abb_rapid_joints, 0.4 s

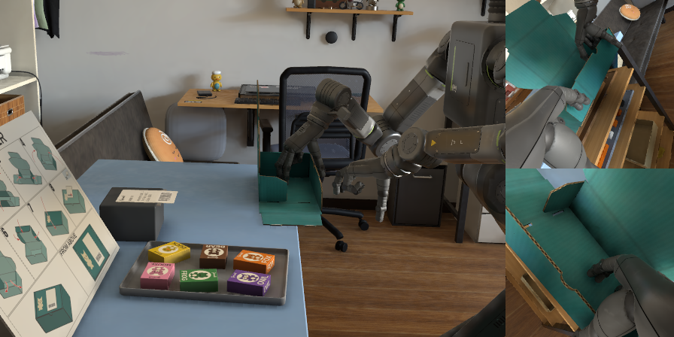R joints 33 16 -41 112 21 -98 29, 425 -60 884, -13 -5 -99, 94 32 -14, 88, tips 15 -5 125, 24 99 126, 6 98 125, -10 41 66, -22 39 59. L joints 22 80 -55 136 39 -24 25, 313 179 900, 19 -21 -96, -66 70 -28, 96, tips 15 12 123, 23 -106 124, 6 -106 125, -10 -40 66, -21 -39 60. Torso joints 325. Base. Camera 517 1486 1341, 2 -96 -27, -100 -3 3
T_ROB_R: MoveAbsJ [33.0,15.9,-40.8,111.6,21.4,-97.6,29.1], vmax, fine, tool0;
T_ROB_R: g_MoveTo 88.5;
T_ROB_R: Set_thumb [14.5,-5.2,124.9];
T_ROB_R: Set_index [23.8,98.7,125.8];
T_ROB_R: Set_middle [6.4,97.9,125.2];
T_ROB_R: Set_ring [-10.1,40.6,65.6];
T_ROB_R: Set_little [-21.6,39.0,59.2];
T_ROB_L: MoveAbsJ [22.3,79.8,-54.6,136.5,39.1,-23.9,24.7], vmax, fine, tool0;
T_ROB_L: g_MoveTo 96.0;
T_ROB_L: Set_thumb [15.3,12.1,122.6];
T_ROB_L: Set_index [23.3,-106.5,123.7];
T_ROB_L: Set_middle [5.9,-106.5,124.9];
T_ROB_L: Set_ring [-10.1,-40.0,66.1];
T_ROB_L: Set_little [-21.1,-39.0,59.8];
Set_torso [325.1];
Set_base [0.0,0.0,0.0];

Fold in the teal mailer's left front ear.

T_ROB_R: MoveAbsJ [31.8,16.1,-41.3,109.6,20.6,-94.7,28.6], vmax, fine, tool0;
T_ROB_R: g_MoveTo 86.0;
T_ROB_R: Set_thumb [15.5,-3.3,125.9];
T_ROB_R: Set_middle [6.4,93.9,125.6];
T_ROB_R: Set_ring [-10.1,40.6,64.9];
T_ROB_R: Set_little [-21.2,39.0,58.7];
T_ROB_L: MoveAbsJ [22.1,74.7,-54.1,131.5,36.0,-25.0,26.5], vmax, fine, tool0;
T_ROB_L: Set_thumb [15.3,12.2,122.6];
T_ROB_L: Set_index [23.4,-106.3,123.7];
T_ROB_L: Set_middle [6.1,-107.0,124.4];
T_ROB_L: Set_ring [-10.4,-40.1,66.8];
T_ROB_L: Set_little [-21.6,-39.1,59.7];
Set_base [0.1,-0.1,0.0];
